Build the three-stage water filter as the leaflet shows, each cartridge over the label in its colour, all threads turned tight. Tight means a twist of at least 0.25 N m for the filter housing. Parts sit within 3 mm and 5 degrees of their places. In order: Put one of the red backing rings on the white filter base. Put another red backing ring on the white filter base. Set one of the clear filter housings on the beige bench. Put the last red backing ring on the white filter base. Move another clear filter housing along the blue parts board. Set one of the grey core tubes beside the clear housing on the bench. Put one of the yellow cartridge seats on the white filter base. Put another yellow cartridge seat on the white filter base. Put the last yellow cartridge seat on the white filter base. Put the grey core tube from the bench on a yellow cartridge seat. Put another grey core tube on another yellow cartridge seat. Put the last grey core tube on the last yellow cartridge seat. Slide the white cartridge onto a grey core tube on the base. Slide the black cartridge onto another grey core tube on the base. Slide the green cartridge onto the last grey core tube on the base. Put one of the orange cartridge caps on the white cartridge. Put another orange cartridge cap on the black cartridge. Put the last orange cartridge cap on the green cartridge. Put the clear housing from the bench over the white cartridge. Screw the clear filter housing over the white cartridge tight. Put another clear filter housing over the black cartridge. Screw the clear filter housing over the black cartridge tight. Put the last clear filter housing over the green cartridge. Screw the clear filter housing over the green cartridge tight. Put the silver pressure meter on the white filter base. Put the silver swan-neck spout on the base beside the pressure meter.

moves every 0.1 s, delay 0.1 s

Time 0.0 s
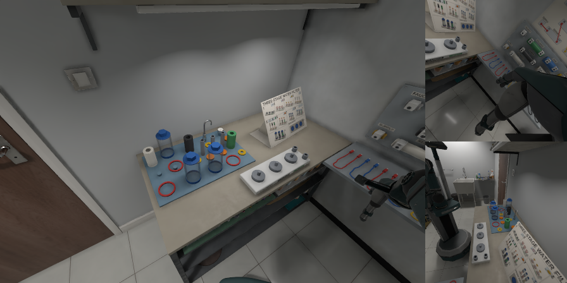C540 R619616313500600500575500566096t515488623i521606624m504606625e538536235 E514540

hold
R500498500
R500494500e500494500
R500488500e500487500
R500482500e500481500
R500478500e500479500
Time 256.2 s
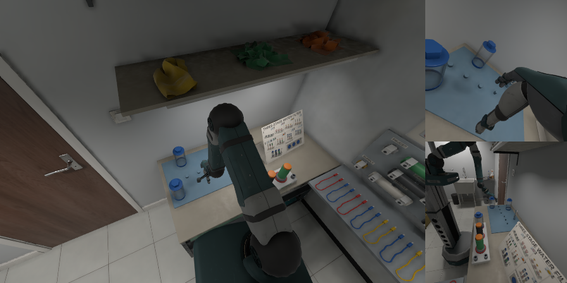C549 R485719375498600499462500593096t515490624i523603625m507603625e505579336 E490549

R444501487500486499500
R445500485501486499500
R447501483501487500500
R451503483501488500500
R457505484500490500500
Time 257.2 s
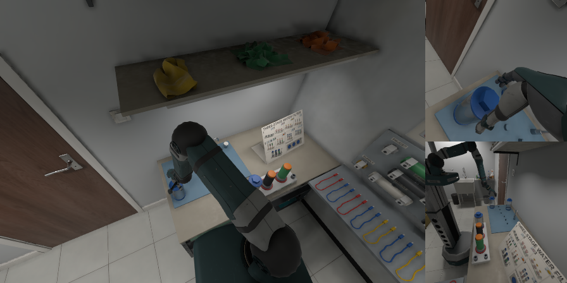C549 R446722364500600500433500575096t515490624i523603625m507603625e485585326 E490549

hold
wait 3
R500503499
R500507499
R500510500
R500512500
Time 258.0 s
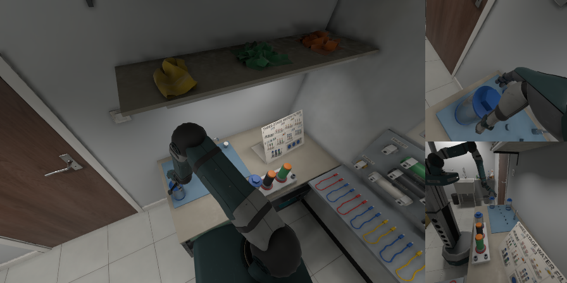C549 R446724364500600500434500575096t515490624i523603625m507603625e485588327 E490549

R500512500
R500510500
R500508500
R500505500
hold
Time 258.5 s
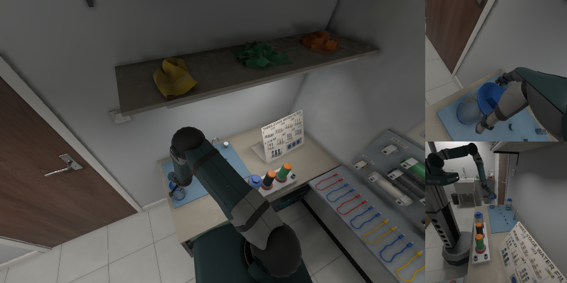C549 R446730364500600500434500575096t515490624i523603625m507603625e484592328 E490549

R500501500
hold
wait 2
Rt500514501i500486501m500488501
Rm500487501
Rt500512500i500488500m500488500
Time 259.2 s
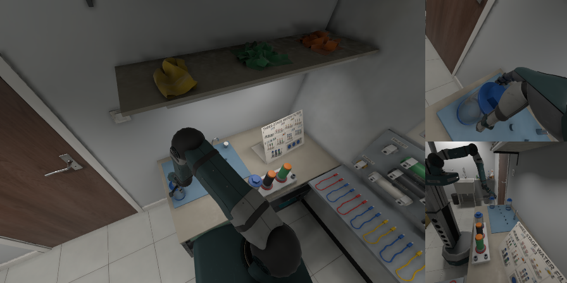C549 R446730364500600500434500575079t515500625i523593626m507595626e484592328 E490549

Rt500499500i500490500m500489500
Rt500504500i500499500m500498499
Rt501519500i500494500m500494499
Rt502535498i499491500m500491498
Rt502536497i499485500m500486498
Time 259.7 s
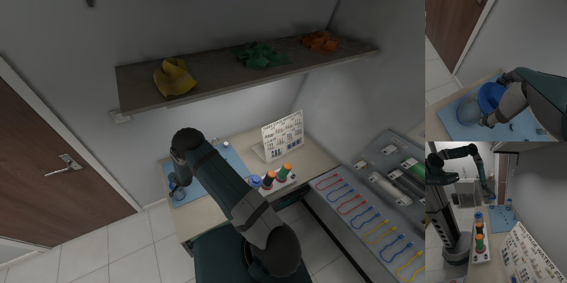C549 R446730364500600500434500575073t515503624i524591625m507591625e484593328 E490549

Rt502535496i499481499m499482497
Ri499480499
hold
Rm500482498
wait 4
R500499499
hold
hold
hold
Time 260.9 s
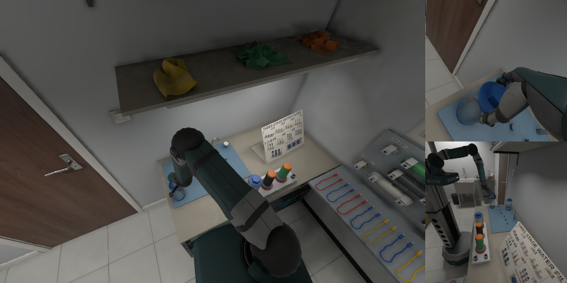C549 R446730364500600500433500575072t515504625i524590625m506591625e484592328 E490549

R508483504501501500500
R518469509501504500500
R532466514500507500500
R543472518499510500500
R548475520500511500500
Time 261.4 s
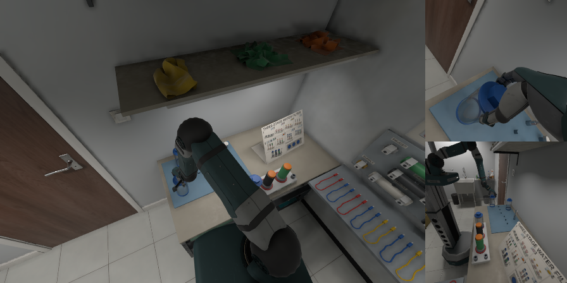C549 R458718369500600500441500581072t515504625i524590625m506591625e492581329 E490549

R550476520500511500500
R551476518500511500500
R552477517500512500500
R553477516500512500500
R553477515500512499500
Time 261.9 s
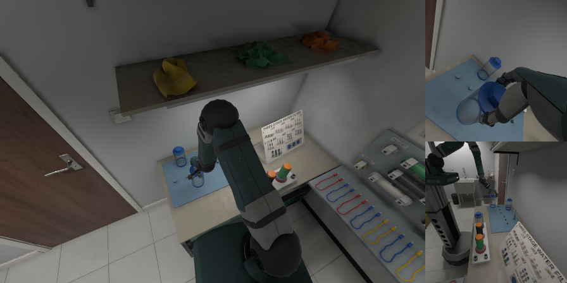C549 R484706378499600500459499591072t515504625i524590625m506591625e509569331 E490549

R553477514500512499500
R553477512500512500500
R554477510500513500500
R555477509500513500500
R555477508500512499500
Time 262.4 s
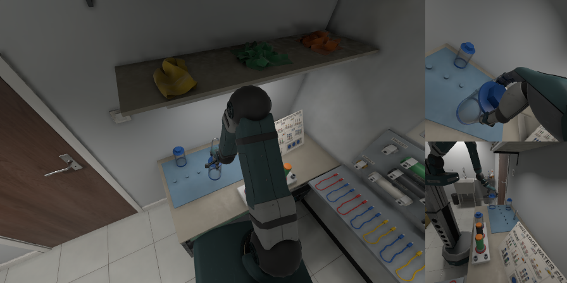C549 R511694383499600500481500598072t515504625i524590625m506591625e526558328 E490549

R555477507500512499500
R555476506500513499500
R555476504500513500500
R555477502500513500500
R555477501500512499500
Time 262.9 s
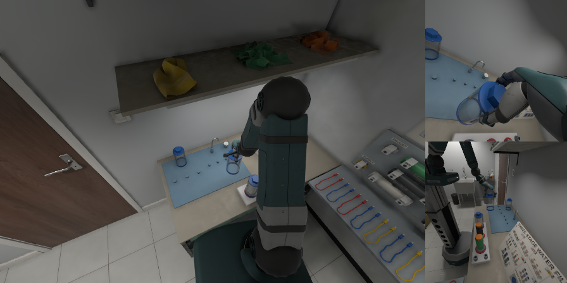C549 R538682385499600500504500600072t515504625i524590625m506590625e540549320 E490549

R556479500500512499500
R557482498500513500500
R558488496500514500500
R559494495500513500500
R559502494500513499500
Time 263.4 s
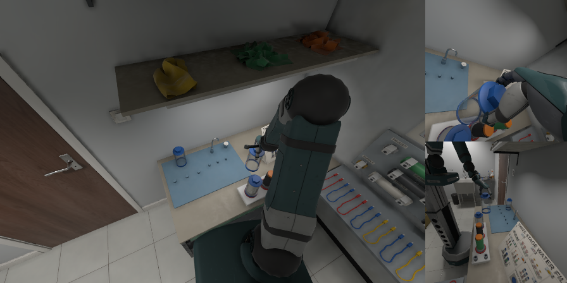C549 R567675384499600500528500596072t515504625i524590625m506590625e551546313 E490549

R559508493500513499500
R553514491500512500500
R546517491500510500500
R532517493500506499500
R519513496500503499500
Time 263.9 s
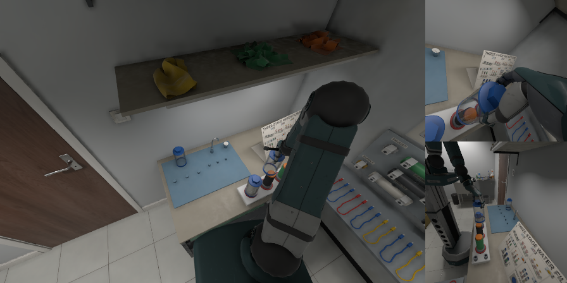C549 R591682380500600500545500589072t515504625i524590625m506591625e563551316 E490549

R509507498
R504501499500501500500
hold
hold
hold
hold
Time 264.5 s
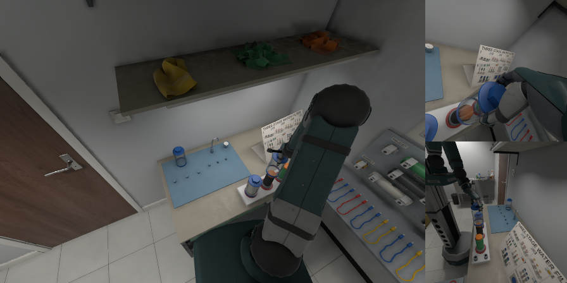C549 R593683380500600500547500588072t515504625i524590625m506590625e564552317 E490549

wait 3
R500502500
R500506499t501534496i497481500m501482498
R500512499
R500518500
R500527500
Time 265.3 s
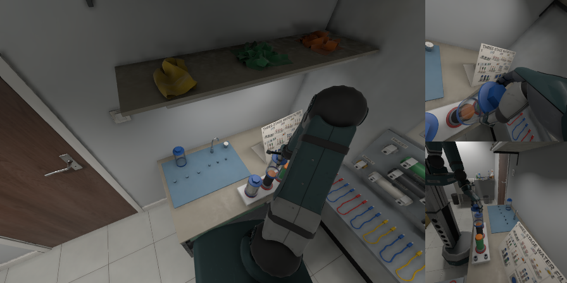C549 R593688380500600500547500588072t515504625i523590626m507591626e566556320 E490549

R500534500
R500537500
R500537500
R500537500
R500535500
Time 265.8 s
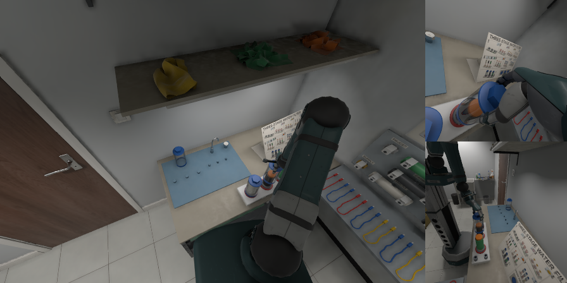C549 R593708380500600500547500588072t515504625i523590626m507591626e572571331 E490549

R500527500
R500517499
R500508499
R499504499
hold
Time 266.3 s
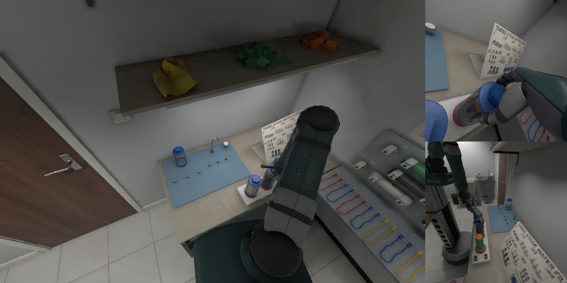C549 R593717380500600500547500588072t515504625i523590626m507591626e574578335 E490549

hold
hold
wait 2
R501504501
R501509501
R501511501
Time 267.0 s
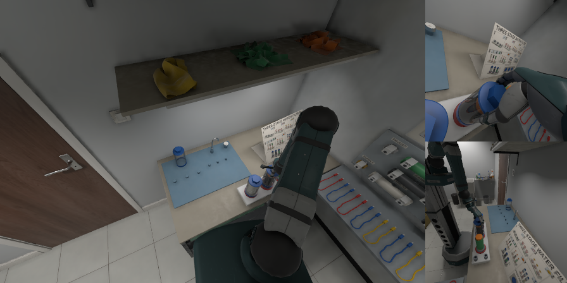C549 R593718380500600500547500588072t515504625i523590626m507591626e574580335 E490549

R500509500
R500505500
Ri499483499m500485498
hold
hold
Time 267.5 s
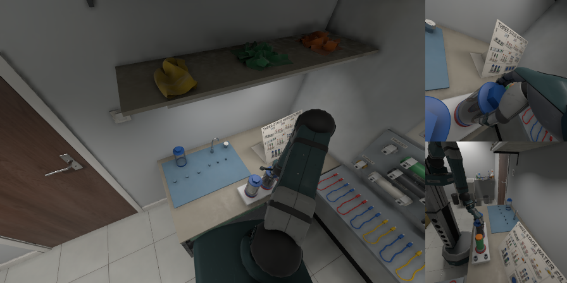C549 R593721380500600501547499588072t515502624i523589626m507589625e575583337 E490549

R500502501t501519500i499492500m500492499
Rt500501500i499500500m500500501
Rt500498500i500502500m500502500
Rt500497500i500504500m500504500
Rt500492500i500511500m500512499
Rt501491500i500512500m500513500
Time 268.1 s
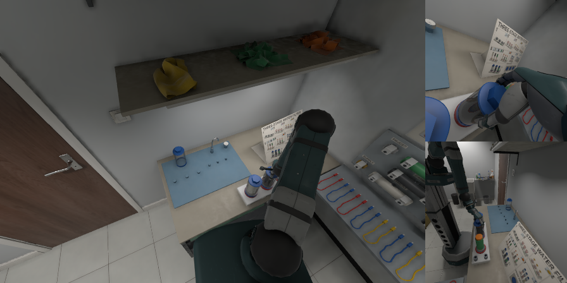C549 R593722380500600500547500588083t515496624i524594626m507594625e575583336 E490549

hold
Rt500498500
hold
hold
hold
hold
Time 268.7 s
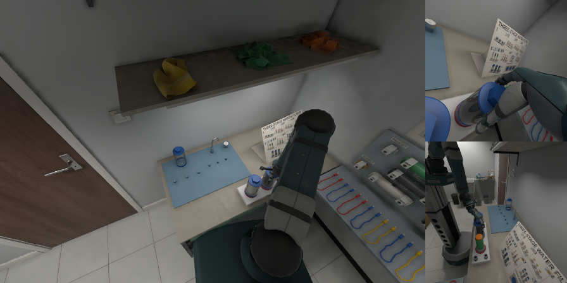C549 R593722380500600500547500588096t515490624i524603625m507604626e575583336 E490549

R500487500
R500475500
R500470499
R500473499
R500480500
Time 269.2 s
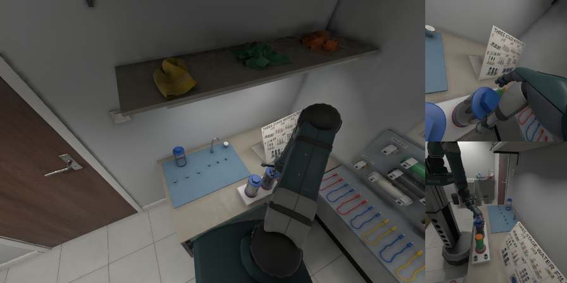C549 R593711380500600500547500588096t515490624i524603625m507604626e573573332 E490549

R500487501
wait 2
R500500500
hold
Rt501501500i500501500
Rt517511503i501506498m499503500
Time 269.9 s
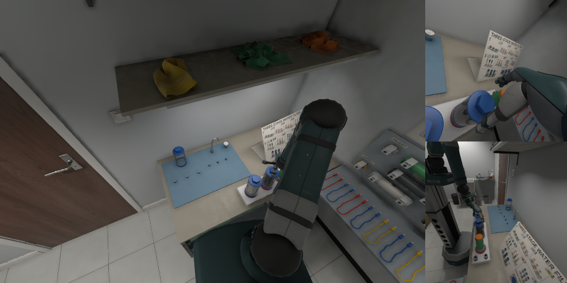C549 R593707380500600500547500588096t515490624i524603625m507604626e572570330 E490549

Rt545536497i501518492m499515497
Rt559565480i503533480m499530492
Rt542585460i502533477m498538484
Rt503582453m498530484
Ri500509491m499516488
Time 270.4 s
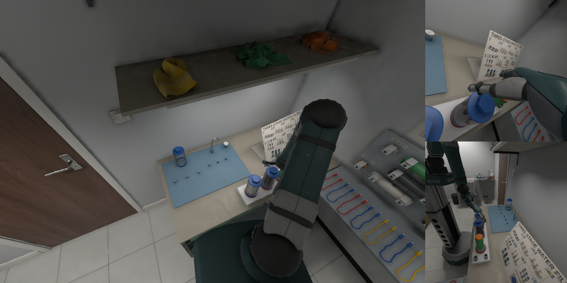C549 R593707380500600500547500588060t580562600i526636606m505638615e572570331 E490549

Rt480527484i500504496m500508493
Rt490506498i497494505m500496503
Rt494489508i491465522m499459519
Rt488473513i490430526m500412505
Rt477459508i495419516m501406469
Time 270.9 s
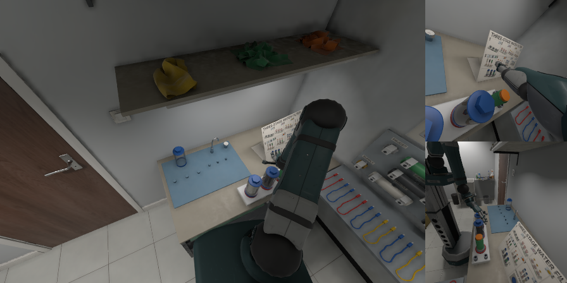C549 R593707380500600500547500588013t556596582i520622616m504626621e572570330 E490549

Rt469456497i499443504m502436450
Rt475467494i501472497
Rt486483495i500494499
Rt494493497i500496499m501499495
R501500501502500499500t499499497
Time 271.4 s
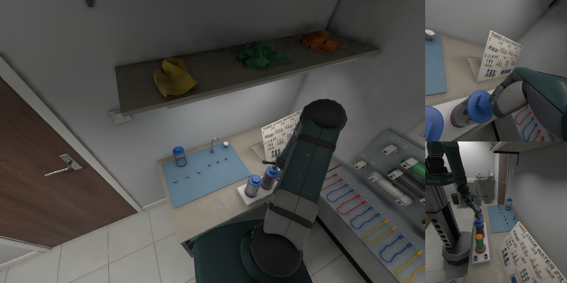C549 R593707380500600500547500588000t524547583i517553626m506544576e572570331 E490549

R505499508514500493500t498498499m500500499
R508499514524500487500t498498499i501497499
R507503513519500490500
R505510509t498499499
R502516505502500499500t499500499
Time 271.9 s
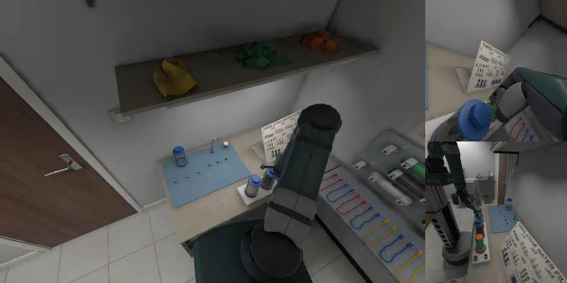C549 R596708386512596524545473585000t522544581i518548624m506544574e574579335 E490549

R500520501
R500519499
R501515497
R507509490500502500500
R512504482500504500500
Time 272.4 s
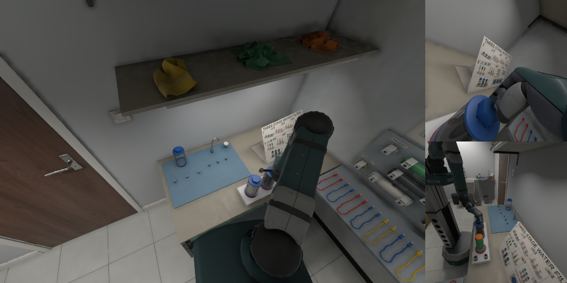C549 R597716386513596524545472585000t521545580i518548625m506544574e576586337 E490549

R509505472500505500500i499501500
R499505466500504500500i499500500
R483505469499500500500t499498501i500496499
R471504480499496500500t500499500i501491497
R465504498499493500500
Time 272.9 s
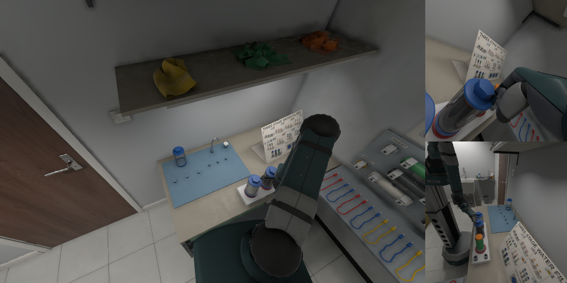C549 R596717373514596525549471582000t521544580i516556627m506544574e578586336 E490549

R466504517499491500500i501492497
R480504530499493500500i501495498
R497504535499496501500
R514504529499500501500i500497499
R526504520499503500500i500498500
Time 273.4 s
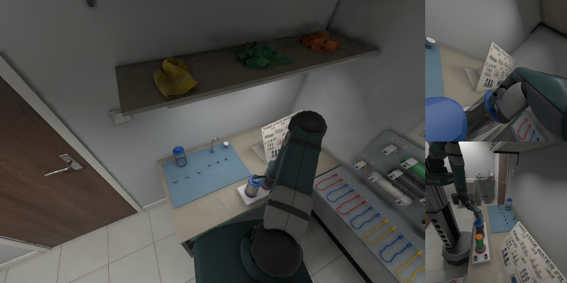C549 R587717383512596526540472587000t521544580i518542622m506544574e572587340 E490549

R532504502499506500500i499502501
R533505485500508500500i499503501
R521505470500507501500i500501500
R503505463500504500500t498500500i500501500
R483505468500500499500i500502500
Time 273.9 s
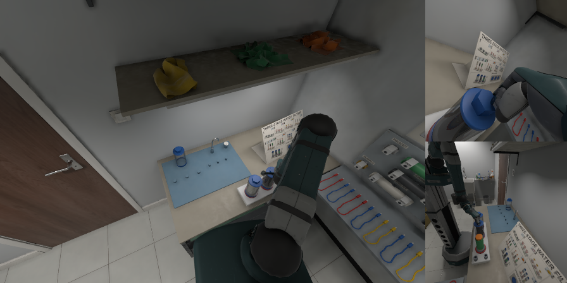C549 R600717378514596524550473582000t522544580i518546624m506544574e579587335 E490549

R470503479499496500500i500501500
R466503497499493500500t501500500
R468503514500492500500t501500500
R479503527500493500500
R493503534499495500500
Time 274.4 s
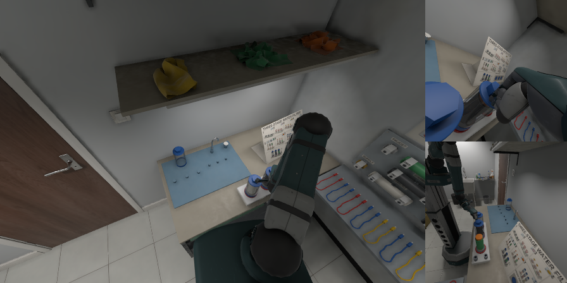C549 R587718376512596526542472586000t521544580i518546624m506544574e573587340 E490549

R511503531499499500500i500501500
R525503522500503501500
R533503504500507501500
R535504487500508500500i499504502
R522505472500506500500i499503501
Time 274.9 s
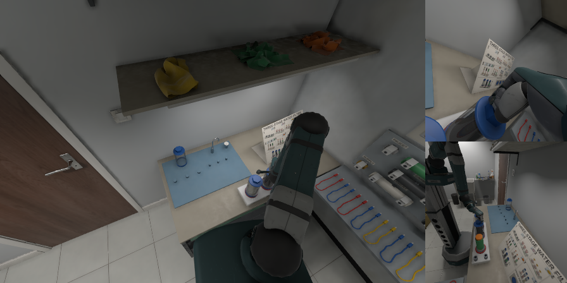C549 R598718385513596525546472584000t522544580i518546624m506544574e578587337 E490549

R504504464500504500500t498500500i499505501
R485504468500501500500i499503501
R472504477500497500500i499501500
R466504494499493500500
R464504513499491500500i500497499
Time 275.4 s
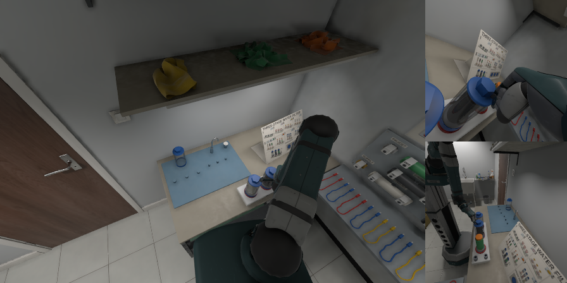C549 R593718371513596525548472583000t520544580i516553626m506544574e576588338 E490549

R476503529499492500500t501500500i500499500
R492503535499495500500
R511503531500499500500
R523503523500503500500i500499500
R527504509499505500500
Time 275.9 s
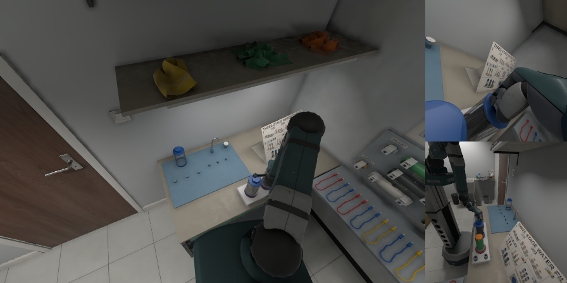C549 R589719385512596526541472587000t521544580i517547624m506544574e573588340 E490549

R524504498499505500500t499500500
R515504496500503500500
R506503497
hold
Rt498498501
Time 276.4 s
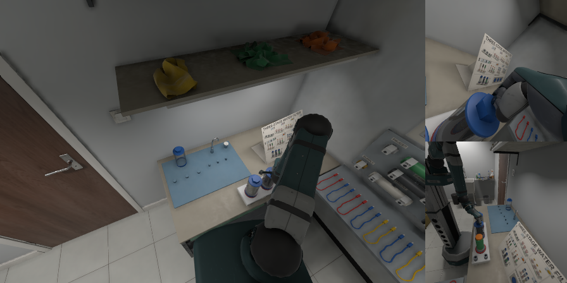C549 R598719385513596524546472585000t522545580i517547624m506544574e577588338 E490549

R501503499500500500500
R508504494500502500500i500501500
R514504488500504500500
R511504478500505500500t499498501
R503504470500504500500
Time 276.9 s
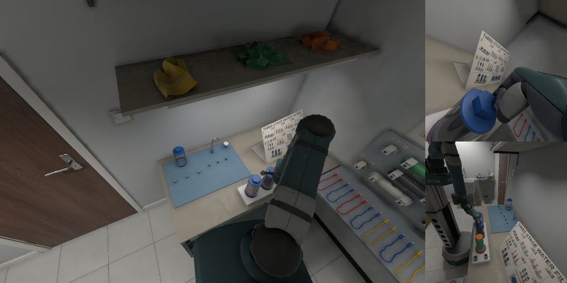C549 R602719382514596524549473583000t521545580i518546624m506544574e580588336 E490549

R490503470t500499501i500501500
R478503474500499500500t501501500
R469503485499495500500
R466503496499493500500
R469503510499492500500
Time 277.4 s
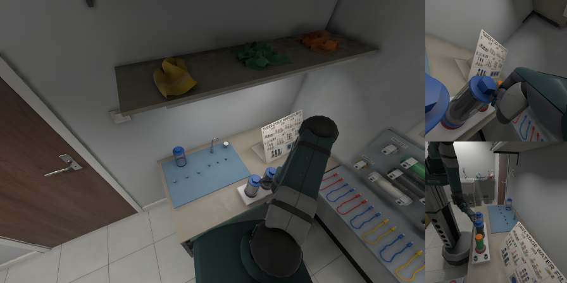C549 R593719370514596524547472583000t521544581i517547624m506544574e577588338 E490549

R474503521499492500500i499501500
R484503530499494501500
R496503534500496501500i500502501
R510503532500499500500i499505502
R520504525500502500500i498508502
